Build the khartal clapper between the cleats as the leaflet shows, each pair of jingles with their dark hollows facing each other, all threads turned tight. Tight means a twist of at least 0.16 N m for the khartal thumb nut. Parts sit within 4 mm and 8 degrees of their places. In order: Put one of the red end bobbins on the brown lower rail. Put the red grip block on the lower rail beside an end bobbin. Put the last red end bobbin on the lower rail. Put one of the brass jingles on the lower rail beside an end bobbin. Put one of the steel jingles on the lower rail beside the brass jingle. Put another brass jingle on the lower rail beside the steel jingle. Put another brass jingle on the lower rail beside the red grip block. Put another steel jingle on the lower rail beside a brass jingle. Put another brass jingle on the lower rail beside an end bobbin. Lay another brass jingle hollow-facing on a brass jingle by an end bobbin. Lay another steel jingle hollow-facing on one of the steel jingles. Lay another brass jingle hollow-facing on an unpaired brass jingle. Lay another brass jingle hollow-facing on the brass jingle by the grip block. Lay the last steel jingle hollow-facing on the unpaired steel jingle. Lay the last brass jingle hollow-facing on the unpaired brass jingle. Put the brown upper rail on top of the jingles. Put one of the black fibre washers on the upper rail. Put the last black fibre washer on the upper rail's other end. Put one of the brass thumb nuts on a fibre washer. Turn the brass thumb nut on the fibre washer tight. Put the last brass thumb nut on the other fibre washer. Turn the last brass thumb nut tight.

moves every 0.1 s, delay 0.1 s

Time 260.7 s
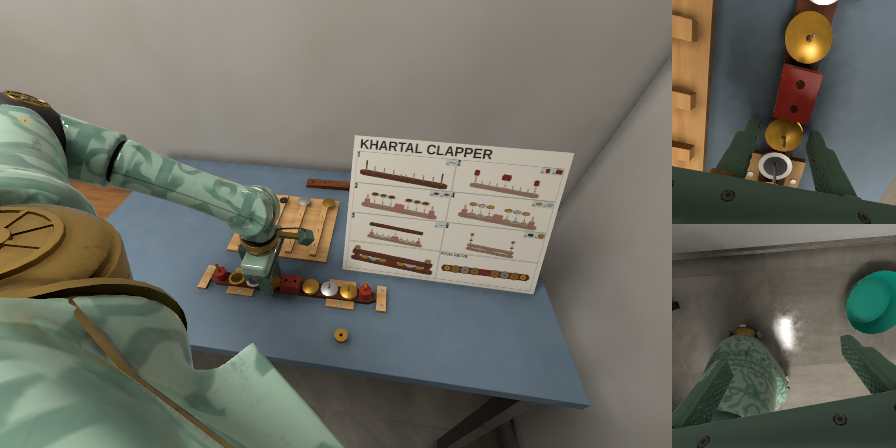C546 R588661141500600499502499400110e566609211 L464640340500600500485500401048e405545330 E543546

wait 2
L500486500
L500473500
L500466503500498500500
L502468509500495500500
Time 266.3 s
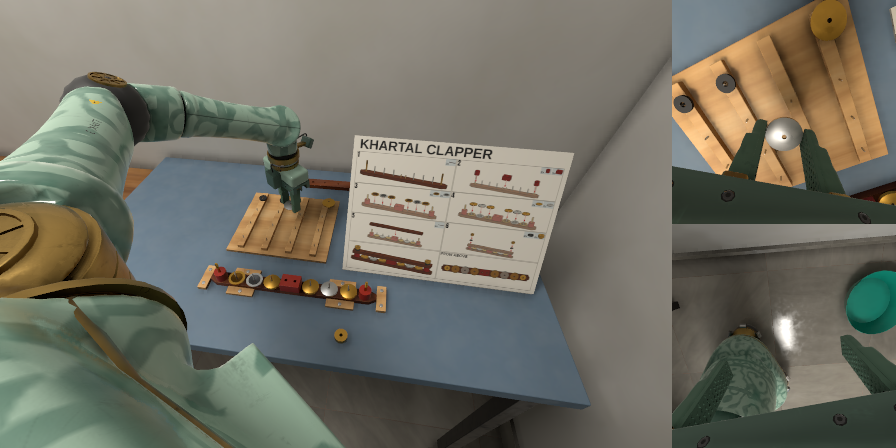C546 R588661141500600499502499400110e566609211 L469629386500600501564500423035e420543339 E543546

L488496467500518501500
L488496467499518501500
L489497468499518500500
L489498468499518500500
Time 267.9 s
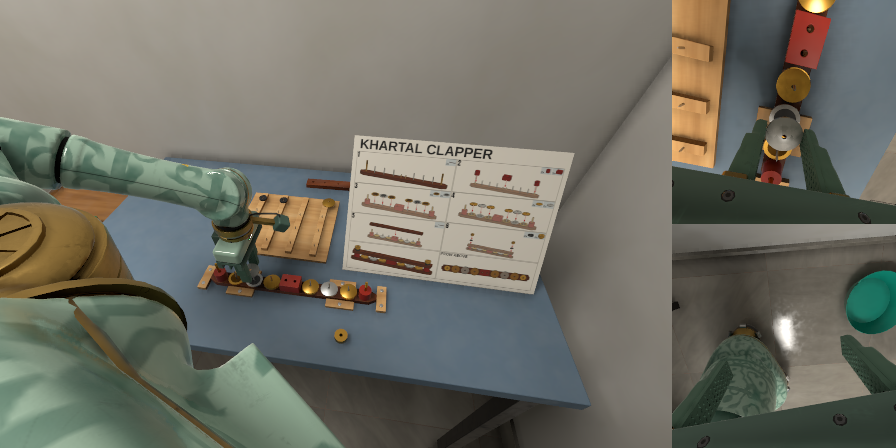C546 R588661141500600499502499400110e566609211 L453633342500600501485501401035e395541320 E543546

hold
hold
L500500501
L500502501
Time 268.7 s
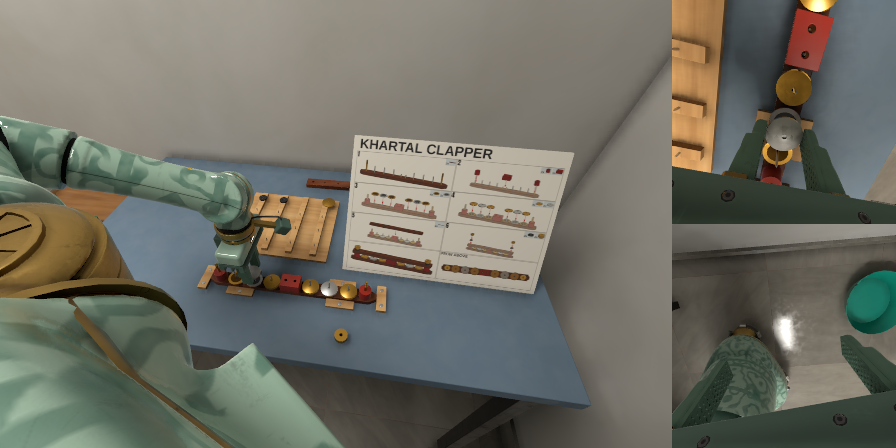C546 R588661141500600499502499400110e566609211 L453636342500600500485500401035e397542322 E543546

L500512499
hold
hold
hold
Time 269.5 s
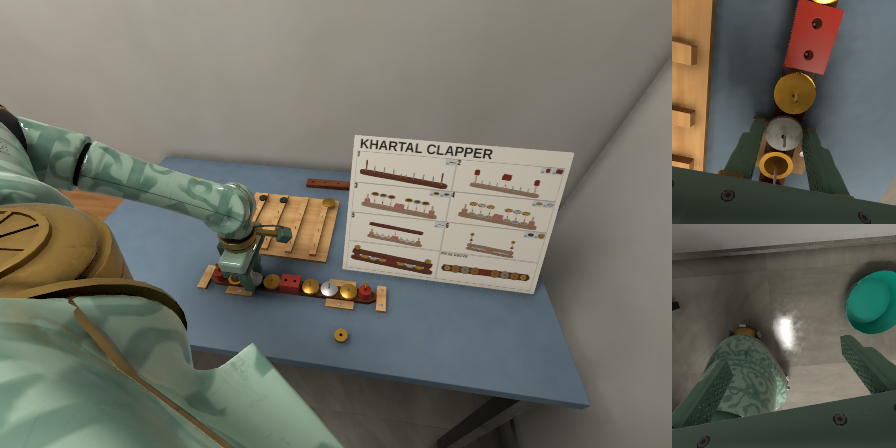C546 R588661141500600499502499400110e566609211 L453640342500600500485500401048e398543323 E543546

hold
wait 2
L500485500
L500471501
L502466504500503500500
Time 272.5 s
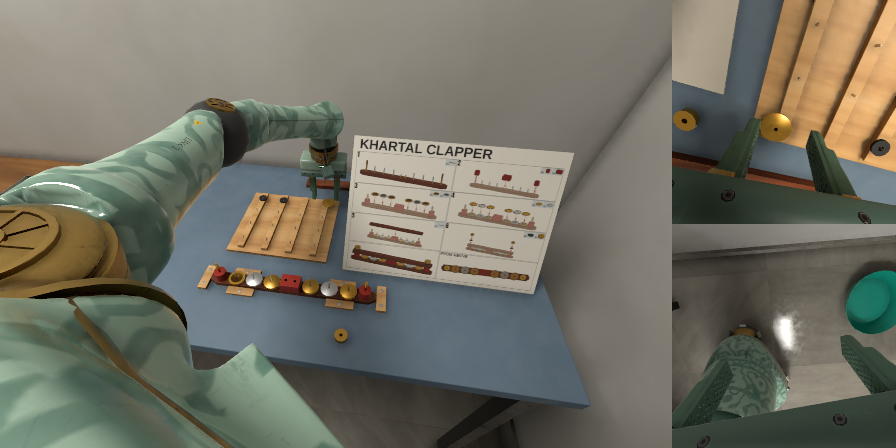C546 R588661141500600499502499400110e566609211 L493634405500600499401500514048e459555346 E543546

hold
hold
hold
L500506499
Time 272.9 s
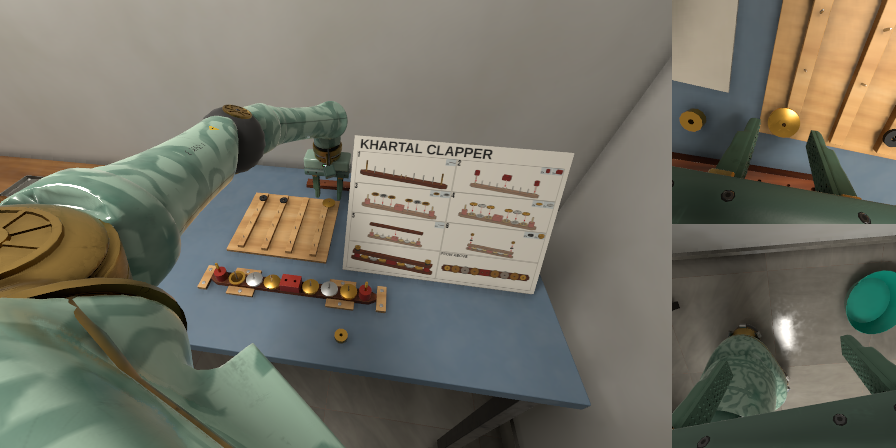C546 R588661141500600499502499400110e566609211 L494635406500600500401500515048e461556345 E543546

L499512499
L499514500500500501500
L500512500
L501508499
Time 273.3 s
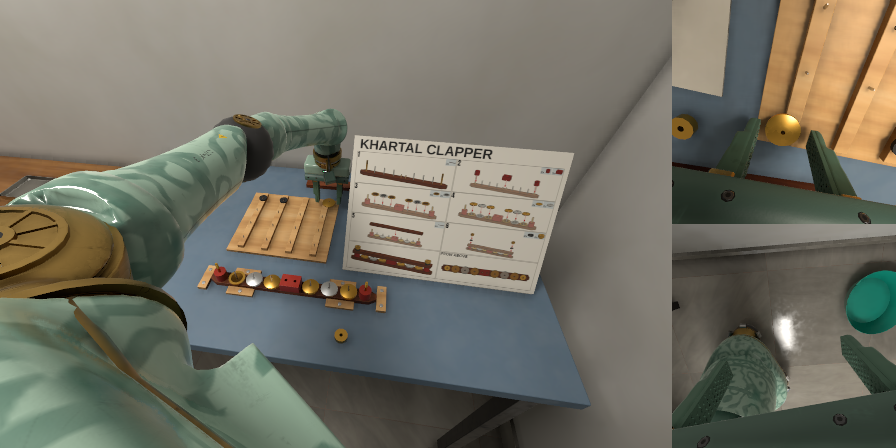C546 R588661141500600499502499400110e566609211 L494640405500600500401500515048e466560344 E543546

hold
hold
hold
L500499500500500500460
L500499500500500500460
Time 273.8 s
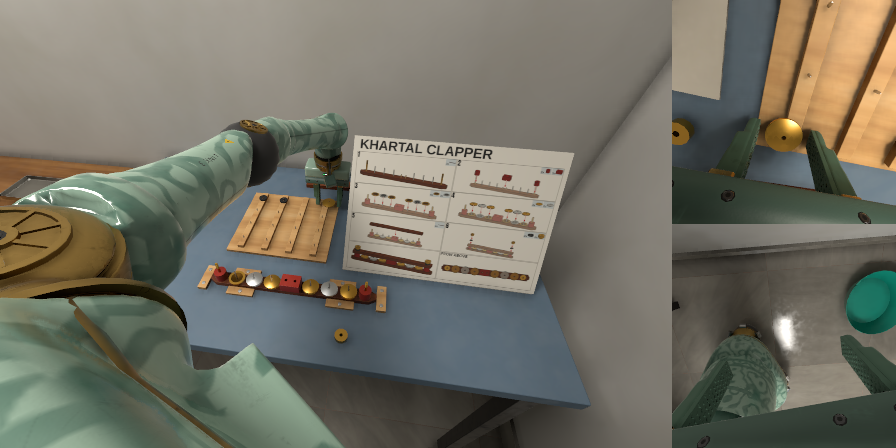C546 R588661141500600499502499400110e566609211 L494641405499600500401499515048e466560344 E543546

L500499500500500500463
hold
hold
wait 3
L499486500
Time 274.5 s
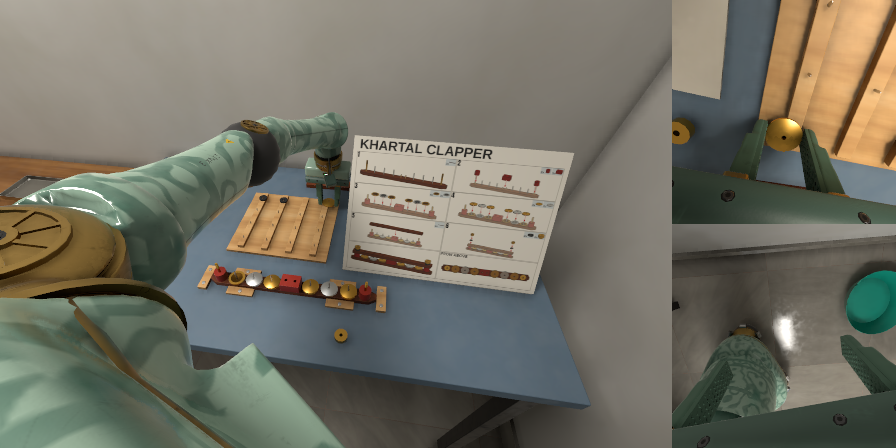C546 R588661141500600499502499400110e566609211 L494641405499600500401499515034e467560343 E543546

L497474498501499500500
L489473492500493499500e460473509
L481480484499486499500
L477488479499482500500
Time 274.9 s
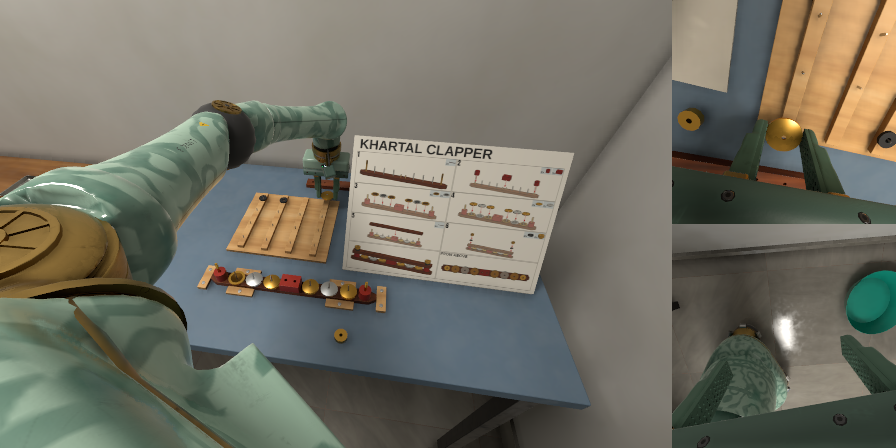C546 R588661141500600499502499400110e566609211 L491632403500600501400500508034e450550347 E543546

L476493476499481500500
L477496475499481500500
L479496474499482500500
L480496473500482500500
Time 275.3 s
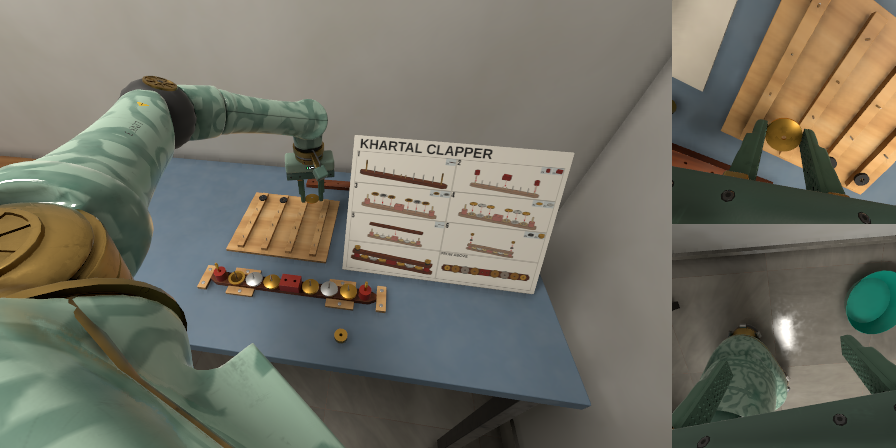C546 R588661141500600499502499400110e566609211 L481629393500600501402500480034e433545344 E543546

L480497473500481500500
L479497473499481500500
L480497473499481500500
L480498474499481500500
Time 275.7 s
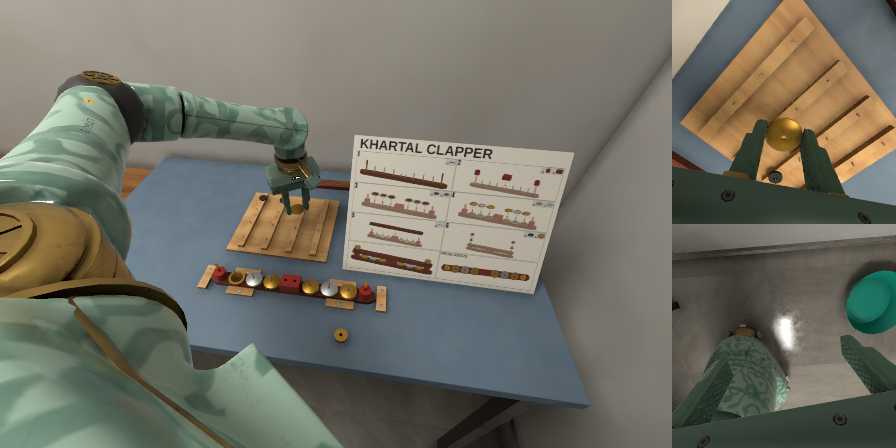C546 R588661141500600499502499400110e566609211 L473627381500600501411500454034e419543339 E543546

L479498474499482500500
L479498474500482500500
L480499474500481500500
L480499473499481500500
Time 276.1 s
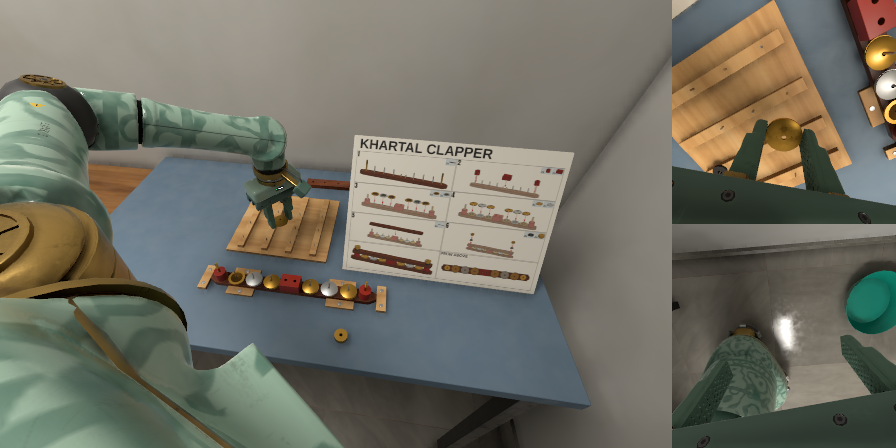C546 R588661141500600499502499400110e566609211 L464626370500600501427500431034e408542332 E543546

L479499474499482500500
L479500474500482500500
L479500474500482500500
L480500474499482500500
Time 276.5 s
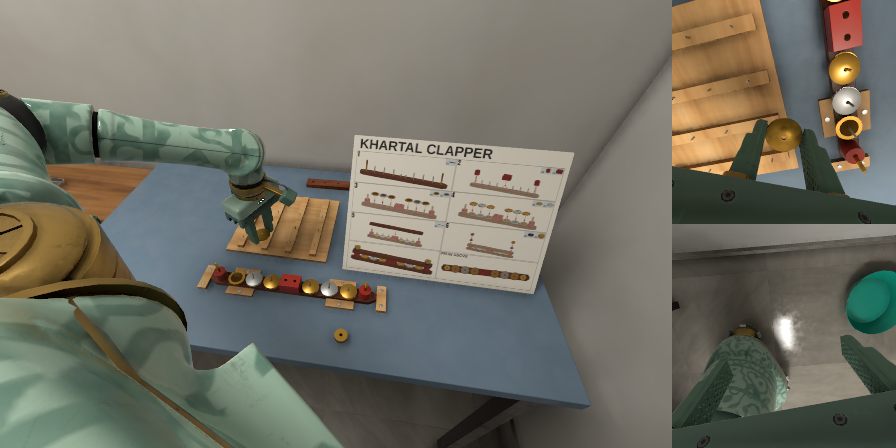C546 R588661141500600499502499400110e566609211 L455626359499600501449501414034e398541323 E543546

Re500499500 L480500473499482500500e480501476
L480501473500481500500
L483504475500482499500
L487513481499487500500
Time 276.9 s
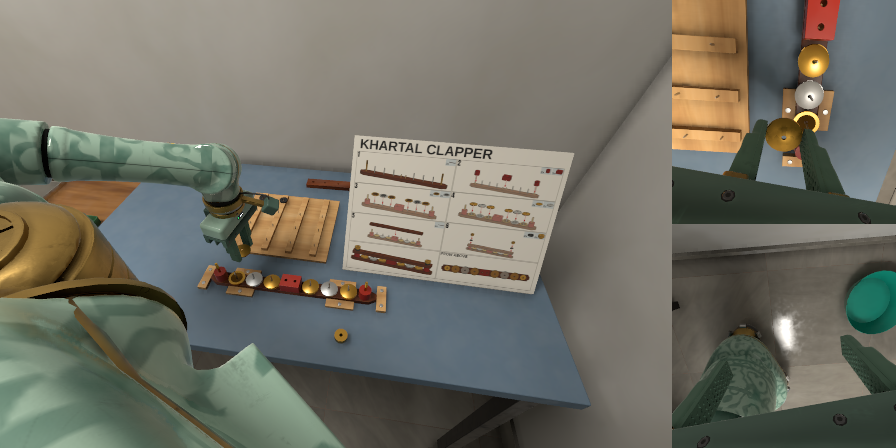C546 R588661141500600499502499400110e566609212 L447627347500600501475501403034e389541313 E543546

L492520489499493500500
L496515496500497500500
hold
hold
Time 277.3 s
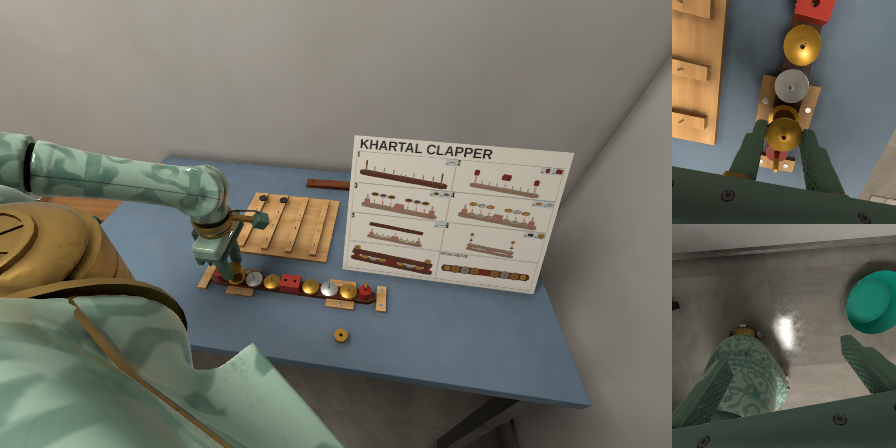C546 R588661141500600499502499400110e566609211 L443633343500600500485500401034e389541312 E543546

hold
hold
hold
L501500500
L501501500
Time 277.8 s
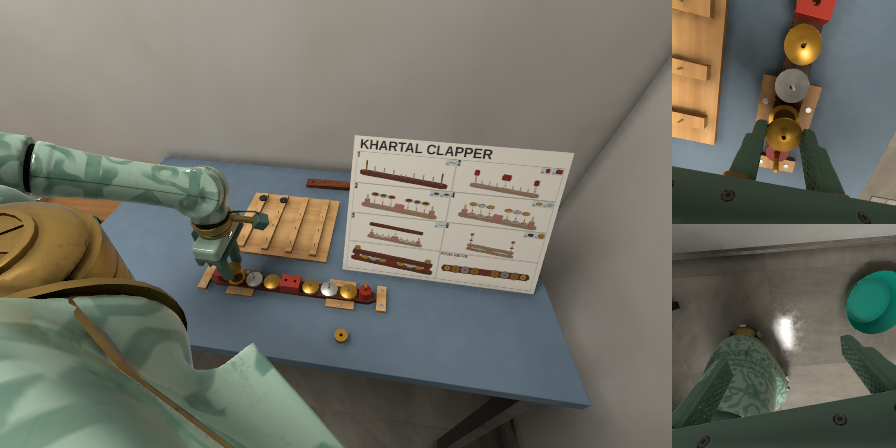C546 R588661141500600499502499400110e566609212 L444633343500600500485500401034e389541313 E543546

L500504500
L500506500
L500508500
L500509500
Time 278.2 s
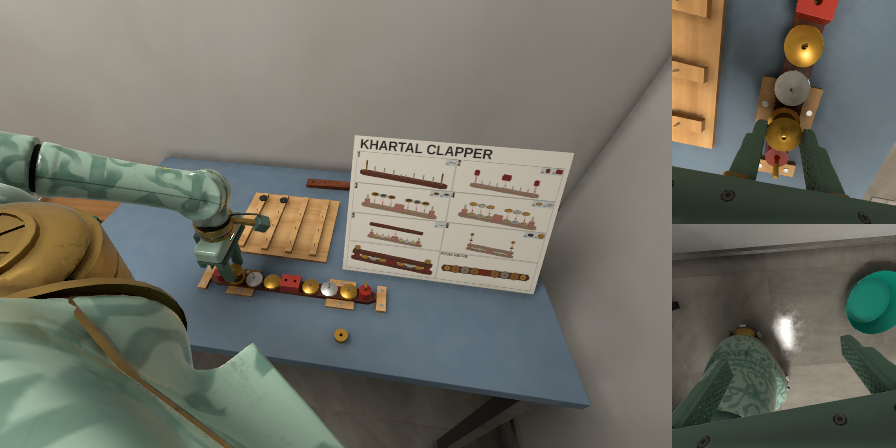C546 R588661141500600499502499400110e566609211 L444635343500600500485500401034e390541314 E543546

L500512500
L500514500
L500509500
hold
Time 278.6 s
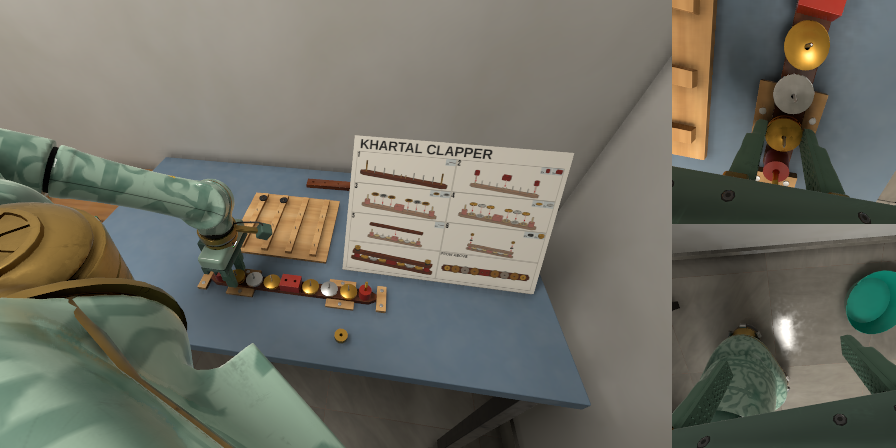C546 R588661141500600499502499400110e566609211 L444640343500600500485500401034e392542317 E543546

hold
L500500500500500500514
hold
hold
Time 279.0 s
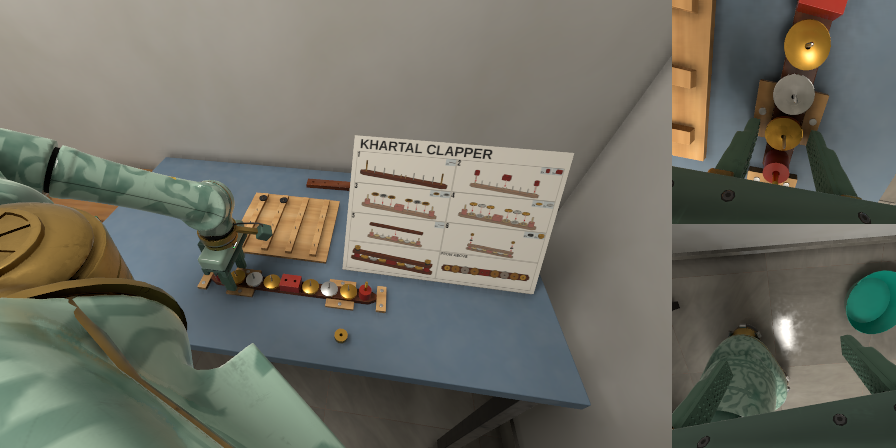C546 R588661141500600499502499400110e566609212 L444640343500600500485500401048e392542317 E543546

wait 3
L500490500500500500503
L500479500
L499472499
L500470499
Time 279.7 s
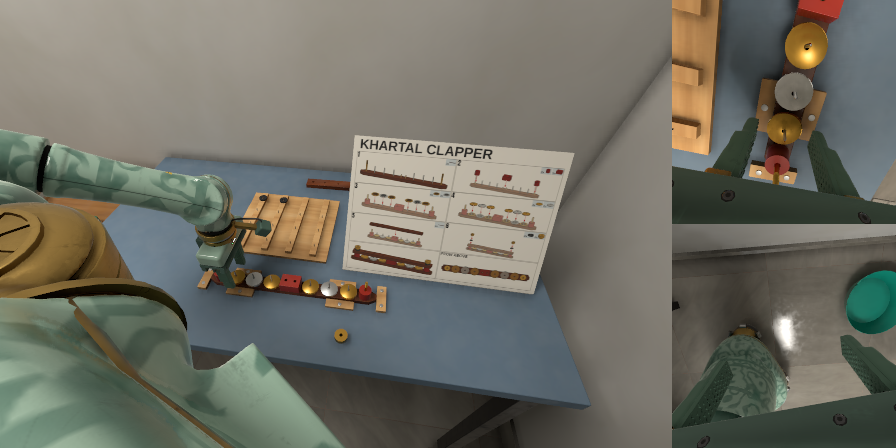C546 R588661141500600499502499400110e566609211 L444634343500600500485500401051e390541313 E543546

L500472500
L500477500
L500487500
L500495500
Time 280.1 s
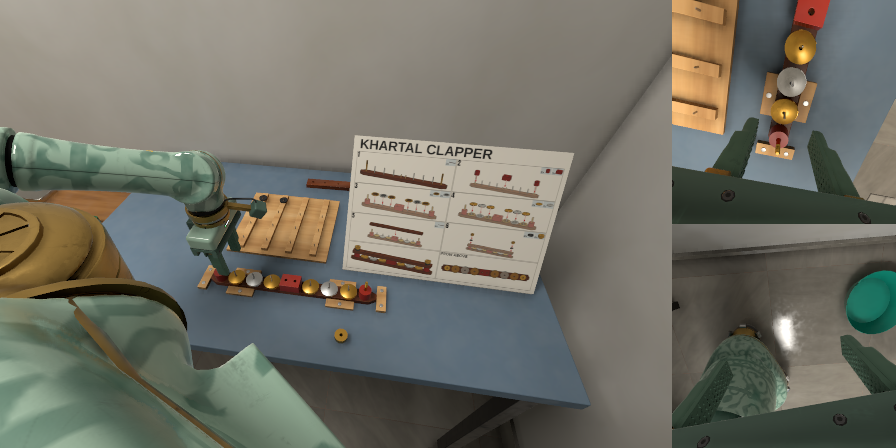C546 R588661141500600499502499400110e566609212 L444624343500600500485500401051e387539309 E543546

hold
hold
hold
L500500499 B504505491
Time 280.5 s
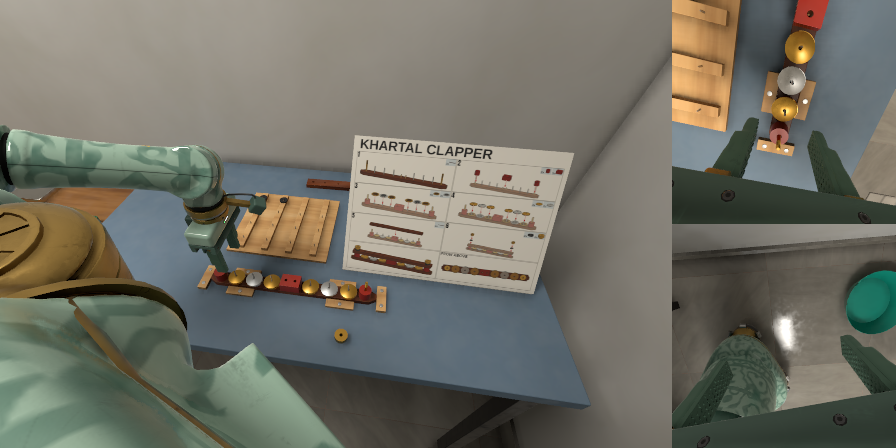C546 R588661141500600499502499400110e566609212 L444623343500600500485500401051e387539309 E543546

B513514475
B521523461
B526528451
B528530447
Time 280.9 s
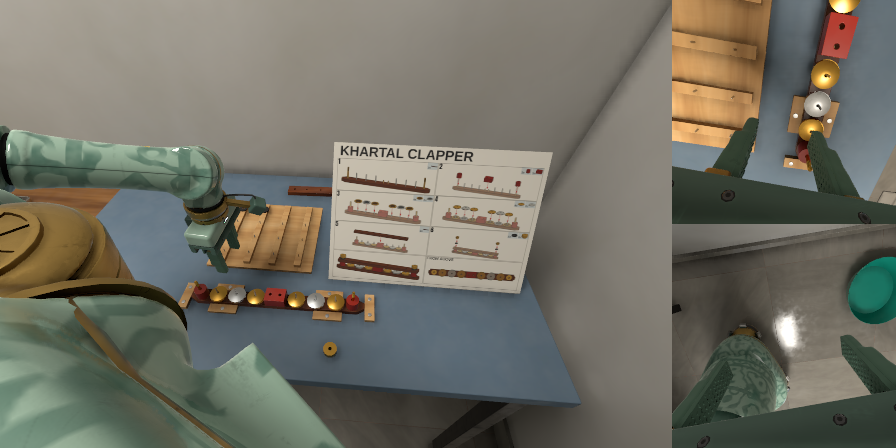C546 R588661141500600499502499400110e566609211 L444623343500600500485500401051e387539309 E543546

L500499499 B526528450
B521523460
B513515475
hold
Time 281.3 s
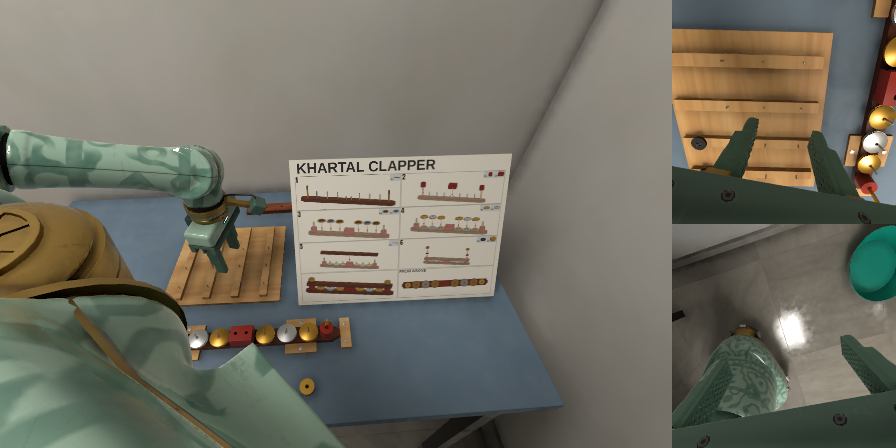C546 R588661141500600499502499400110e566609210 L444623343500600500485500401051e387539308 E543546

hold
hold
hold
hold
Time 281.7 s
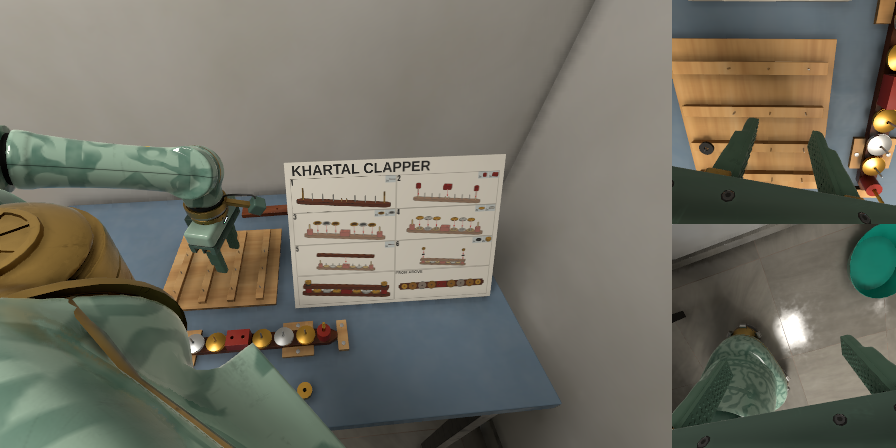C546 R588661141500600499502499400110e566609211 L444623343500600500485500401051e387539309 E543546

hold
hold
L505500514500498500500
L510501531500497500500
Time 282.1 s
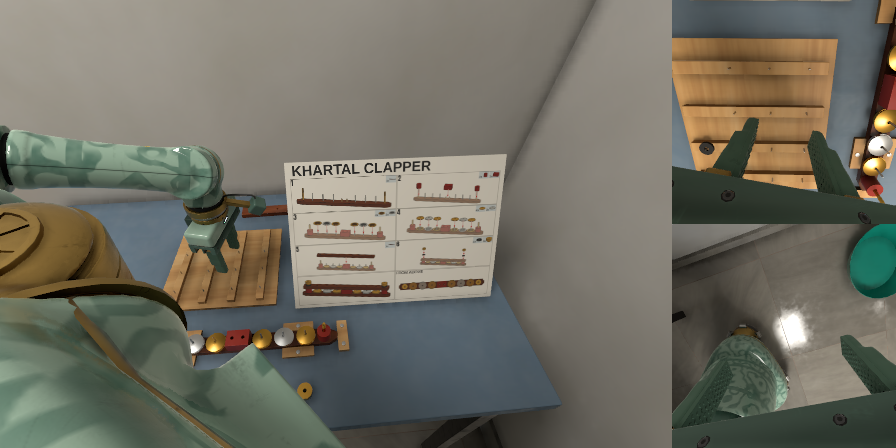C546 R588661142500600499502499400110e566609212 L444623346500600500486500401051e388539311 E543546

L513501544500496500500
L515500549500495500500
L517501551501495500500
L520502551501495499500
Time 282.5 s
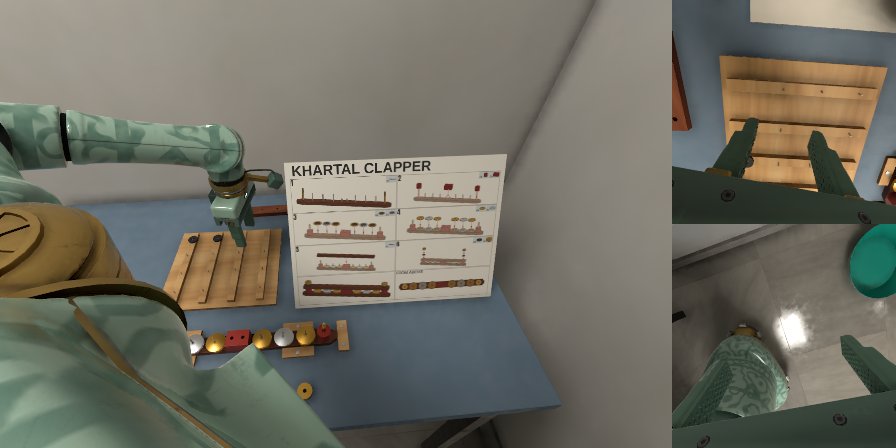C546 R588661141500600499502499400110e566609212 L451624366500600500493500400051e399541325 E543546

L524505549501494499500
L528506546501494500500
L532508543501495501500e548505530
L535510541501495500500e552506527
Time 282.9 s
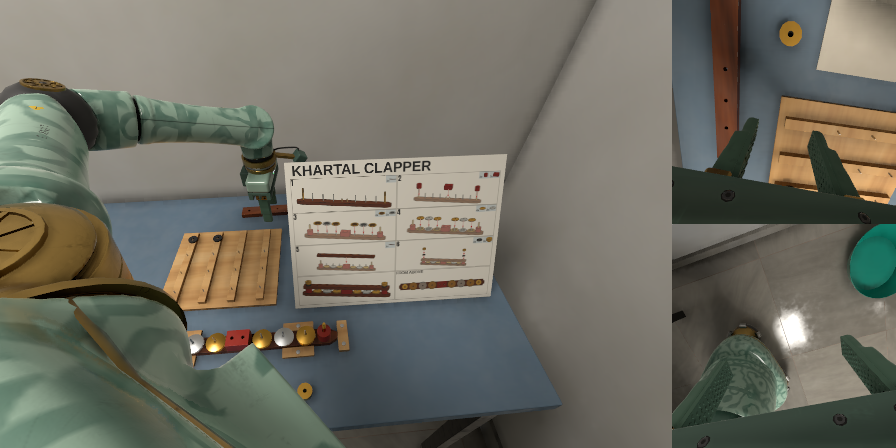C546 R588661141500600499502499400110e566609211 L463627386500600499501499400051e417544338 E543546

L536511540501495500500e555510522
L534513536501495500500e556514517
L526517527501496500500
L516520516501497500500
